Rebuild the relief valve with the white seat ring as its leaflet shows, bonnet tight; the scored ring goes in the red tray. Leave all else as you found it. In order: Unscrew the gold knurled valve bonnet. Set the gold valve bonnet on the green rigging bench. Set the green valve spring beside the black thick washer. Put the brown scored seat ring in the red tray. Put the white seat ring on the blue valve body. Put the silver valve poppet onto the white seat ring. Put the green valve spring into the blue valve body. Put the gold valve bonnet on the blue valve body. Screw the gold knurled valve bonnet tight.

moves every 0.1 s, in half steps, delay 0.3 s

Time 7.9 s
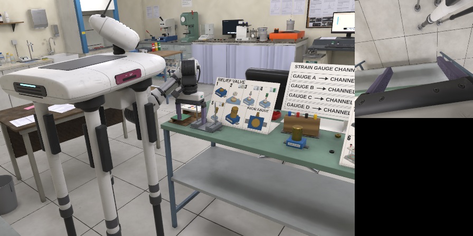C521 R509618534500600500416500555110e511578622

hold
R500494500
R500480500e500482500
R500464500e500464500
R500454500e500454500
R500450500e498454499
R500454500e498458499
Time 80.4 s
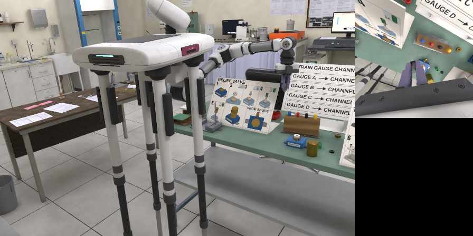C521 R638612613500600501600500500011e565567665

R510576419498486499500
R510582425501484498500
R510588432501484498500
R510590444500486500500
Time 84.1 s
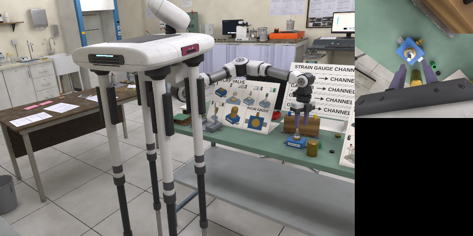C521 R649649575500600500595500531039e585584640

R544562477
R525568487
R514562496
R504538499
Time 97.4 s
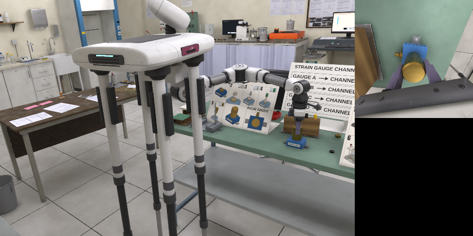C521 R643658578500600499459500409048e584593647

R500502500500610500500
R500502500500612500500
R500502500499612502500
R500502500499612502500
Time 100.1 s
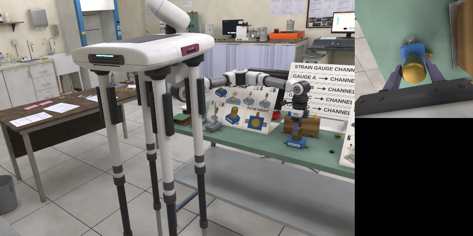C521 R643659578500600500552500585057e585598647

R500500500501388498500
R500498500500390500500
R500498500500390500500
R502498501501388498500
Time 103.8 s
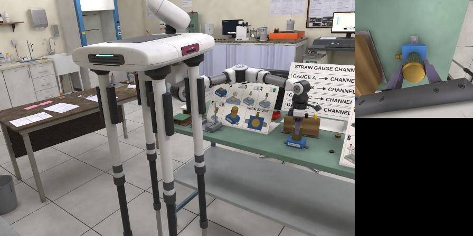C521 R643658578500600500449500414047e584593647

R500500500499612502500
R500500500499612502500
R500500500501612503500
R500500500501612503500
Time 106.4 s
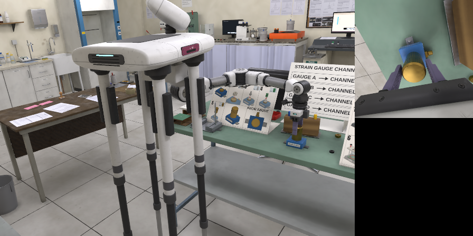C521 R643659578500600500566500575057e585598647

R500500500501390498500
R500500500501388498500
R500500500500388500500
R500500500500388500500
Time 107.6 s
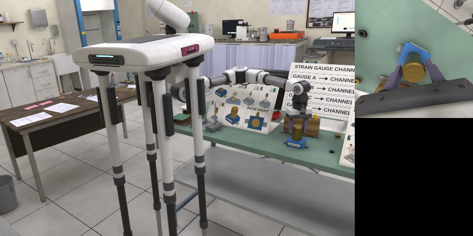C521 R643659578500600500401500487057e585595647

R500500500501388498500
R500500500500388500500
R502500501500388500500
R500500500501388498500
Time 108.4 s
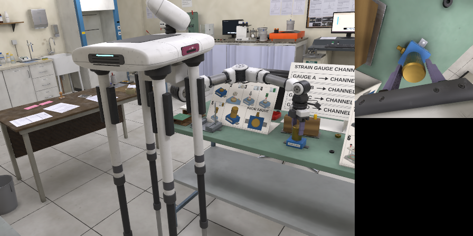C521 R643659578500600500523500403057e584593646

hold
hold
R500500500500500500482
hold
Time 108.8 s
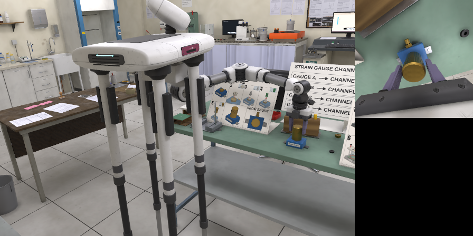C521 R643658578500600500567500426057e584591646

hold
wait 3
R500500500500526500500
R500500500500570500500
R500500500500600500500
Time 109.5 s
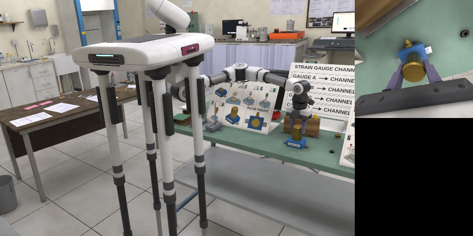C521 R643659578500600500567500426048e584591646

R500500500500610500500
R500500500500612500500
R500502500499612502500
R500502500499612502500
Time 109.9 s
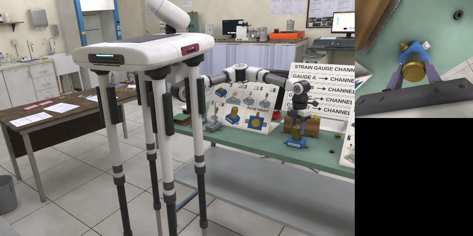C521 R643659578500600500529500404048e584592646

R500502500500612500500
R500502500500612500500
R500502500500612500500
R500502500500612500500
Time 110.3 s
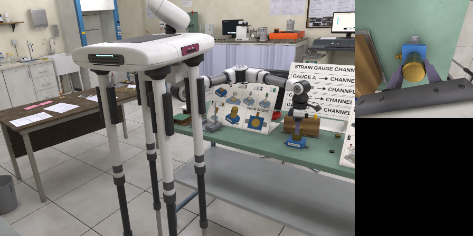C521 R643659578500600500449500414048e584594647

R500502500499612502500
R500502500499612502500
R500502500499612502500
R500502500499612502500
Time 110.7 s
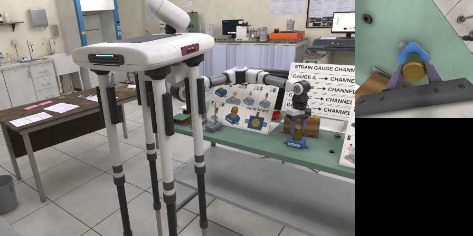C521 R643659578500600500402500481048e585595647

R500502500499612502500
R500502500499612502500
R500502500501612503500
R500502500502612501500
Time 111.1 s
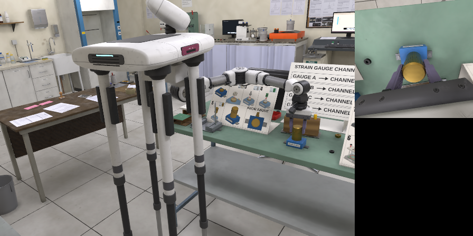C521 R643659578501600500414501551048e585597647

R500502500502612501500
R500502500502612501500
R500502500502612501500
R500502500502586501500
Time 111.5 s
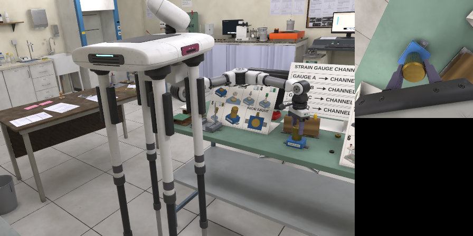C521 R643659578500600499491501600048e585598647

R500502500502542501500
hold
hold
R500502500500500500510
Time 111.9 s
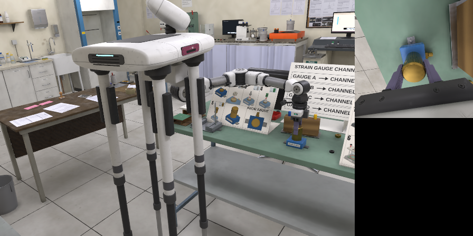C521 R643659578500600500562500578048e585599647

hold
hold
hold
hold
hold
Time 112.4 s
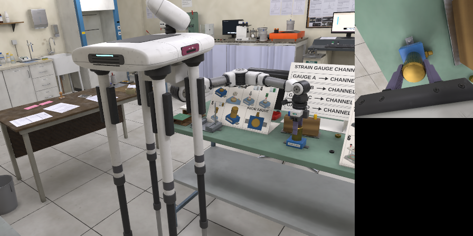C521 R643659578500600500566500575048e585599647

R501498498500492500500
R501498498500454500500
R500500500500412500500e500502500
R501500503500394500500
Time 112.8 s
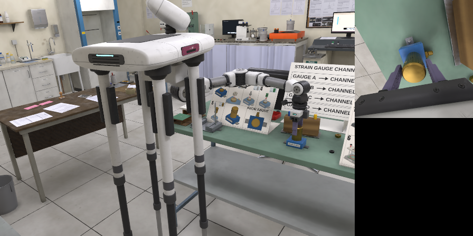C521 R643659578500600500566500575058e585599647

R502500501500390500500
R500498500502390501500
R498500499502390501500
R500500500501390498500
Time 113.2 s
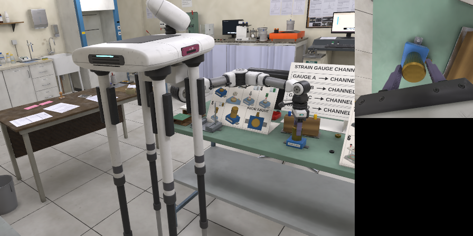C521 R643659578500600500519500598058e585599647

R500500500501388498500
R500500500500388500500
R500500500500390500500e499504502
R500500500501390498500
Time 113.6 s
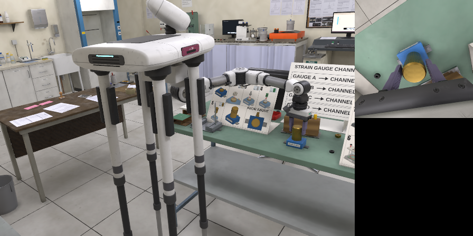C521 R643659578500600500433500574058e585597647

R500500500501390498500
R500498500500390500500
R500500500500390500500
R500500500501390498500
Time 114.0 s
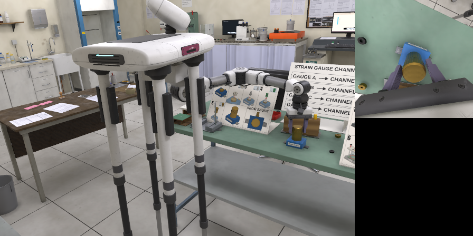C521 R643659578500600500400500500058e585597647

R500500500501390498500
R500500500500390500500
R500500500500390500500
R500500500501390498500
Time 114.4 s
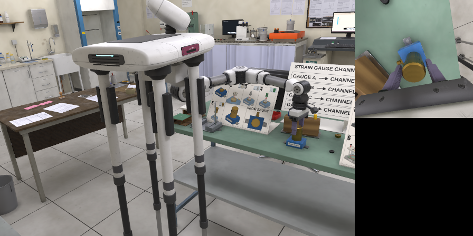C521 R643659578500600500432500427058e585595647

R500500500501390498500
R500500500500390500500
R500498500500396500500
R500498500500434500500
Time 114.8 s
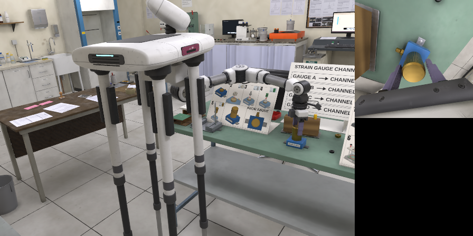C521 R643659578500600500508500400058e585593646

hold
hold
R500500500500500500482
hold
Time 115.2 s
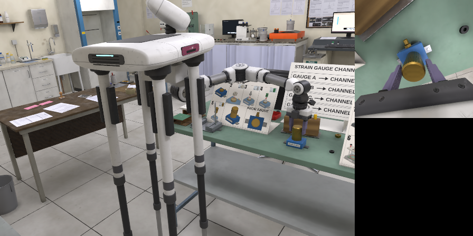C521 R643659578500600500563500422058e584592646

hold
hold
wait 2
R502500501500508500500
R502500501500542500500
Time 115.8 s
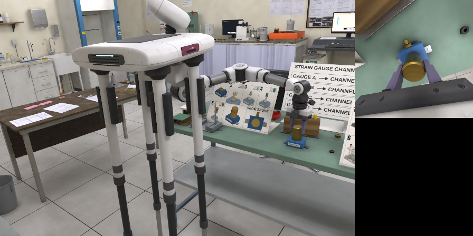C521 R643659578500600500563500422048e584591646

R500502500500580500500
R500502500500598500500
R500502500500602500500
R500502500500602500500
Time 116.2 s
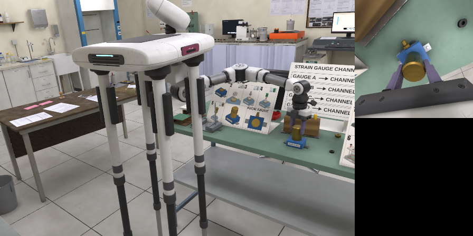C521 R643659578500600500545500411048e584592646

R500502500500602500500
R500502500500602500500
R500502500500602500500
R500502500499602502500
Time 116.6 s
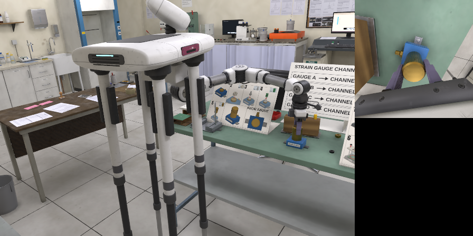C521 R643659578500600500481500402048e584594647

R500502500499602502500
R500502500500602500500
R500502500500602500500
R500502500500602500500
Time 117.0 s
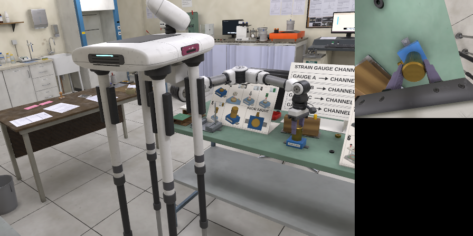C521 R643659578500600500413500451048e584595647

R500502500499602502500
R500502500499602502500
R500502500499602502500
R500502500501602503500
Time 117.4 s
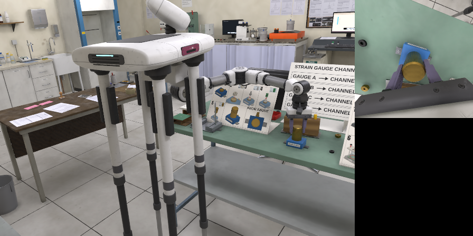C521 R643659578500600500403501524048e584596647

R500502500502602501500
R500502500502602501500
R500502500501602503500
R500502500501602503500
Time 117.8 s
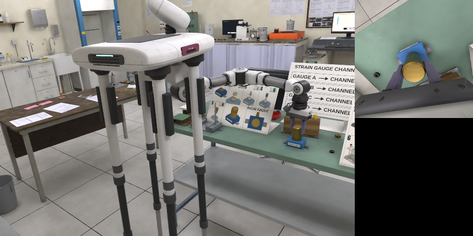C521 R643659578501600499447501585048e585597647

R500502500502596501490
R500502500500562500500
R500500500500526500500
hold
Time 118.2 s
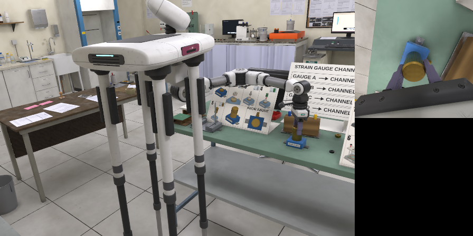C521 R644659578500600500518500598047e585598647

hold
hold
hold
R500500500500502500518
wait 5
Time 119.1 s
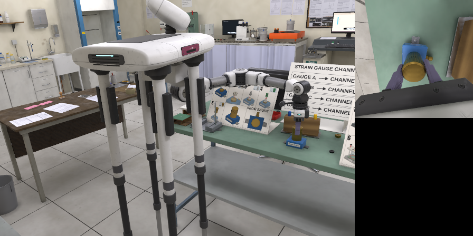C521 R643659578500600500536500593048e585598647

hold
hold
R500488500
R500466500
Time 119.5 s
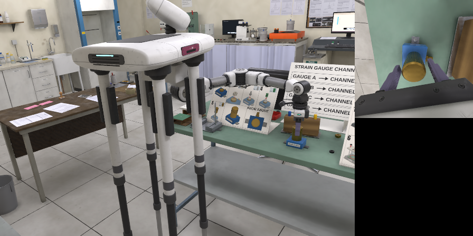C521 R643659578500600500536500593066e585598647

R500440500
R500422500
R500422500
R500434500
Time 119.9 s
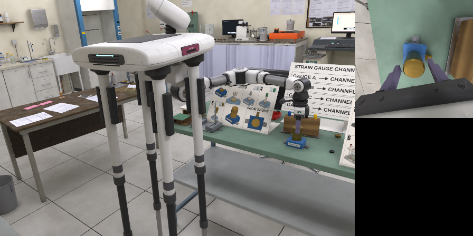C521 R643654578500600500536500593066e585597647

R500458500
R500482500
hold
hold
